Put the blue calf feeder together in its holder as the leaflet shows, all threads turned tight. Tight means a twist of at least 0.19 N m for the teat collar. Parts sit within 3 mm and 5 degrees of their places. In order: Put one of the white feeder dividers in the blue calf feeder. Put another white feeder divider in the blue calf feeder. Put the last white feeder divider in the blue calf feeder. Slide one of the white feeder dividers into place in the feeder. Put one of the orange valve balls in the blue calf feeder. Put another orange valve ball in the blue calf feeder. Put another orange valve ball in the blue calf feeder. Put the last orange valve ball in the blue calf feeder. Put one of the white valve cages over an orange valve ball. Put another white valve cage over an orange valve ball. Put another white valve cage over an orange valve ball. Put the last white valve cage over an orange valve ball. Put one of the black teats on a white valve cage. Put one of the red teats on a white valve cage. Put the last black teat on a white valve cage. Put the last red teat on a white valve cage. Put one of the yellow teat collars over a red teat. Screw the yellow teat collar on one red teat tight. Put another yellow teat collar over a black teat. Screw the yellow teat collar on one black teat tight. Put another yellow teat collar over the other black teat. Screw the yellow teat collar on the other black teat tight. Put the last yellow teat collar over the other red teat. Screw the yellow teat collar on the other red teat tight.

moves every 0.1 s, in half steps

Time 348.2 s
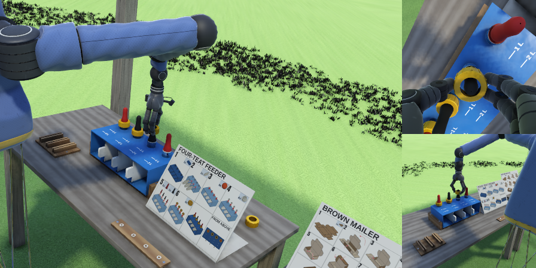C525 R475710698500600500473500404047t500465676i515536678m485534678e507574608

R496556499
R496540499
R496522501
R496510499
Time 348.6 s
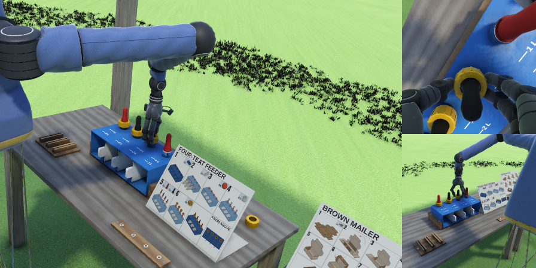C525 R475722697500600500473500404047t500465676i515536678m485534678e507580610

R498502498
hold
R498502500
hold
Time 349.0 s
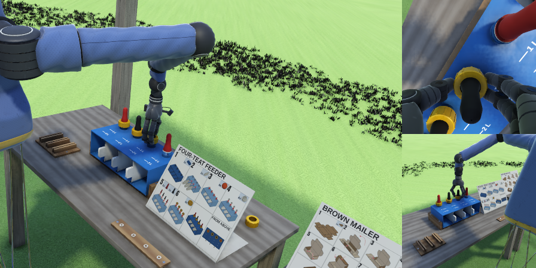C525 R475722697500600500473500404047t500465676i515536678m485534678e506580610

hold
R498502500500520500500t500523493i500480495m500481494
R498502500500542500500t500520494i500483496m500483495
R498502500502566500500t500518495i500484496m500485496e507526491
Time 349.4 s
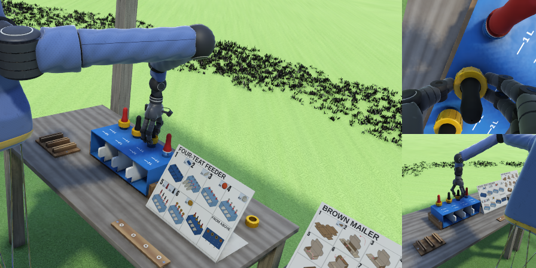C525 R475722697500600500454500411047t500465676i515536678m485534678e507582609

R498502500502586498500t500517496i500485497m500486497
R500502500500598500500t500516496i500486497
R500502498500598500500t500515496m500487497e510536486
R500502498500600500500i500487497m500488497
